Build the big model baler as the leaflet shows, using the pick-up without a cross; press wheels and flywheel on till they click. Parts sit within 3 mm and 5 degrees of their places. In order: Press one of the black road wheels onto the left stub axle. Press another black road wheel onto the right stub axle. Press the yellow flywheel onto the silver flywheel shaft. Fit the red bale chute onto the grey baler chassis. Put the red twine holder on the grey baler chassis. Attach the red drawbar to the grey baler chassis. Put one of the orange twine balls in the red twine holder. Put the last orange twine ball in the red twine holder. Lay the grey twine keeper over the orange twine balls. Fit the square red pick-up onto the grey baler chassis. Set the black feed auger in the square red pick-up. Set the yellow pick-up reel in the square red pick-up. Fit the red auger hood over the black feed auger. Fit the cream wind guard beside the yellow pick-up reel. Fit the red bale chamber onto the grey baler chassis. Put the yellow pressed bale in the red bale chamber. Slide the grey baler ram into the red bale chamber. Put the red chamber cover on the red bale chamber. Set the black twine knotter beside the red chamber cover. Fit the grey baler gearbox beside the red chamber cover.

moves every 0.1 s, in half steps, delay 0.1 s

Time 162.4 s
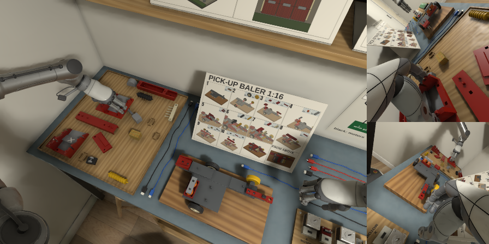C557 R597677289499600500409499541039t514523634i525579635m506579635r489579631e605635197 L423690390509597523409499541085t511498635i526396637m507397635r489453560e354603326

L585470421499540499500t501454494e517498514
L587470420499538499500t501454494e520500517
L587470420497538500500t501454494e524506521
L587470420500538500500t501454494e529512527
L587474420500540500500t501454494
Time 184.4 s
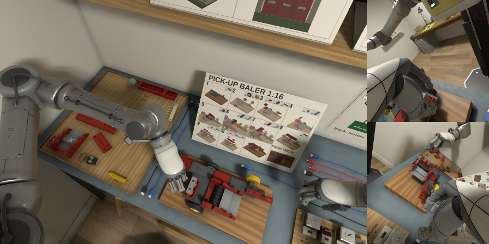C557 R597677289499600500409499541039t514523634i525579635m506579635r489579631e605635197 L483680308508599486461516590031t515473634i526426635m507426635r489457572e387612346

L389534525493556501500e479512493
L391536523494556503500
L390536522496556504500
L390536522496556504500
L392534522496556504500
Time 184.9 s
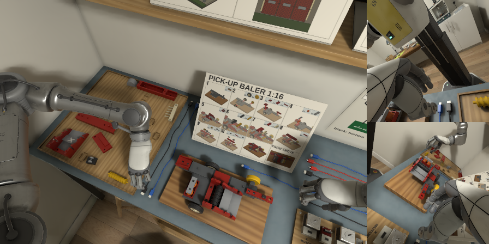C557 R598677289499600500409499541039t514523634i525579635m506579635r489579631e605635197 L454689314500598479507521597031t515473634i526426635m507426635r489456572e379615343

L404534519496550504500
L423532516496540504500
L449524508499526504500
L476512504
hold
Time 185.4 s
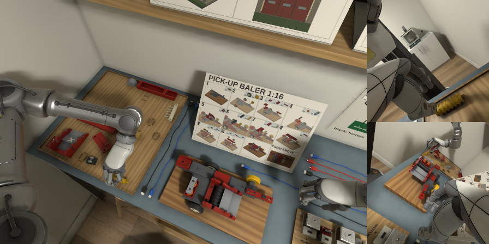C557 R597677289499600500409499541039t514523634i525579635m506579635r489579631e605635197 L435696319491597477539525589031t515473634i526426635m507426635r489457572e376617342

hold
hold
hold
hold
L499500496
Le507496504
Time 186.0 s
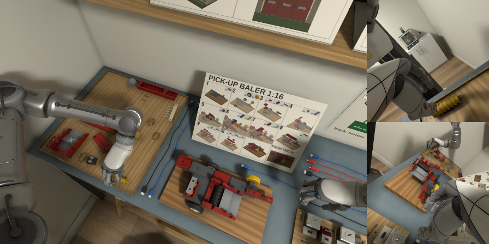C557 R597677289499600500409499541039t514523634i525579635m506579635r489579631e605635197 L435697319490597478539524589031t515473634i526426635m507426635r489456572e376617342

L500498497
hold
hold
L496518504500502500500
L491536511
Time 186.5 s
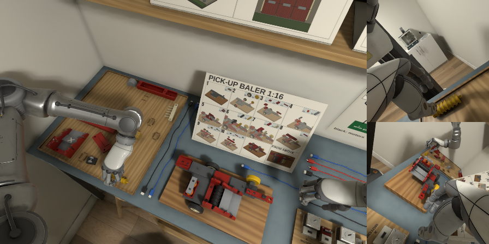C557 R597677289499600500409499541039t514523634i525579635m506579635r489579631e605635197 L434698319490597478540525588031t515473634i526426635m507426635r489457572e377617342

L490548513
L493546510t500498500i500501500m500502500
L496534504t501495500i500504500m500505500
L497518500
L499506499t501495500i500504500m500505500
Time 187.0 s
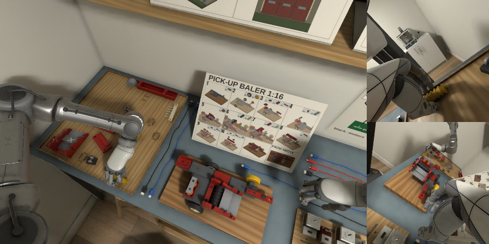C557 R597677289499600500409499541039t514523634i525579635m506579635r489579631e605635197 L433707322490597477540525588023t515469634i526429635m507430635r489457572e378623342

Li500504500m500505500
L499504496t500497500i500504500m499500500
L499504499t500497500i500499500
L499502499t500499500m500499500
L499500499t500495499i499505499m500506499r500500499
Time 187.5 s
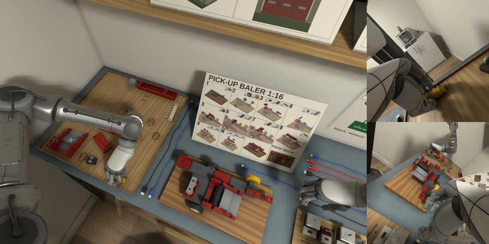C557 R598677289499600500409499541039t514523634i525579635m506579635r489579631e605635197 L433708322490597478540524588019t516465634i526430635m507430636r489456572e378623342

L499498496t501488496i499510497m500511496r500500497
L499496496t501481494i498513497m499513495
Lt501481493r500500497
L500496500t501480493r500500497
Lt501480493r500500497
Lt501480493r500500497
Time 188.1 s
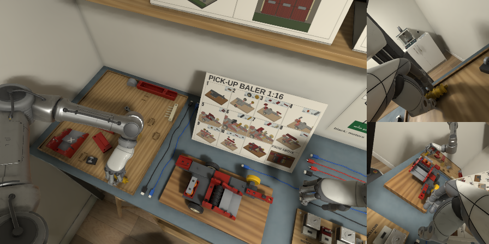C557 R597677289499600500409499541039t514523634i525579635m506579635r489579631e605635197 L433707322490597478540525588015t516465634i525433635m506433635r489456567e378623342

L501496496t501480493r500500497
L510484493503496500500t501480493r500499497
L524468490504490499500t501480493r500499497
L548456486506480497500t501480493
L569452479507470499500t501480493m500509496r500499498
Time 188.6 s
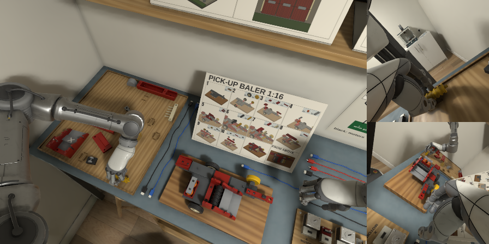C557 R597677289499600500409499541039t514523634i525579635m506579635r489579631e605635197 L437703321491597479536522591015t516465634i525433635m506433635r489455562e378620343

L586452474510462499500t501480493e523484511
L595452471510458499500t500480493r500499499e530484513
L599450470509456497500t500481493r499499499e531482514
L601450468510454499500t500481493
L601450468510454499500t500481493
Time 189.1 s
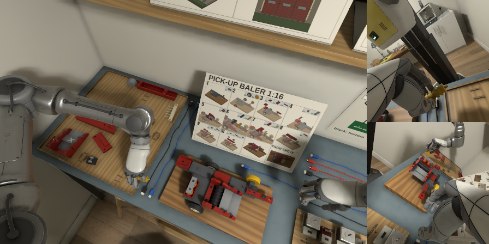C557 R597677289499600500409499541039t514523634i525579635m506579635r489579631e605635197 L460691314498599486503514599015t516465634i525433635m506433635r489454560e385616346

L601452468510456499500t500481493
L602452470510456499500t500481493
L602454470510456501500t500481493e562484517
L603456468510454501500t500481493e569478516
L605462467511454503500t500481493
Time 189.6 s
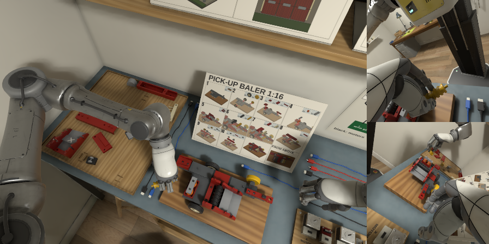C557 R597677289499600500409499541039t514523634i525579635m506579635r489579631e605634197 L487679307499600496464504593015t516465634i525433635m506433635r488454560e400611350

L608470467510454504500t499481493
L609474468510454504500t499481494
L609488468510452504500t499481494
L609498468510452504500t499481494
L609512468507454504500t499480493e612510494
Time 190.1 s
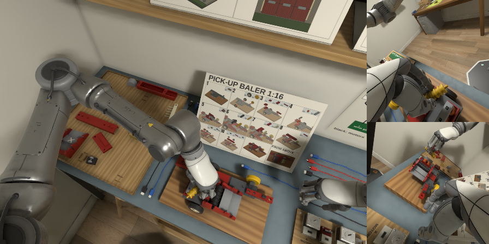C557 R598677289499600500409499541039t514523634i525579635m506579635r489579631e605635197 L514674299492600503430492571015t516465634i525433635m506433635r488454560e426609351

L603524471506456506500t499480493
L589536474506460506500t499480493
L574542478507468504500t499480493
L548536486504478501500t499480493
L524526493503488500500t499480493
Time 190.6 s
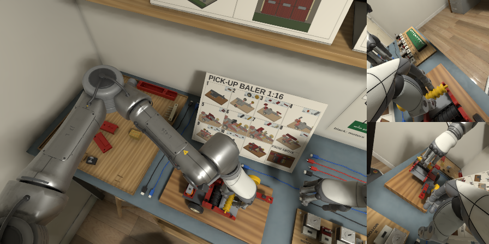C557 R598677289499600500409499541039t514523634i525579635m506579635r489579631e605634197 L538681293484599504411484543015t516465634i525433635m506433635r488454560e449615347

L506514497t498481493
L499506499t498481493m500509497
L497500500500500497500t498481493
Lt498481493
Lt498481493
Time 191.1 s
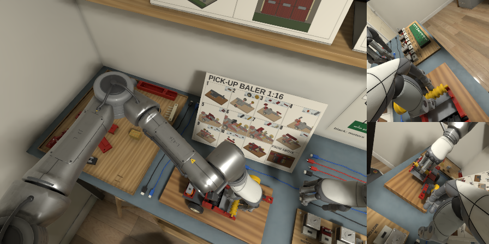C557 R598677289499600500409499541039t514523634i525579635m506579635r489579631e605634197 L540684292484599504410484540015t516465634i525433635m507433636r488454560e450617347

L497500500501500499500t498481493
L497502500t498481493
L497506503t498481493
L497508503t498481493
L497508500500500497500t498481493
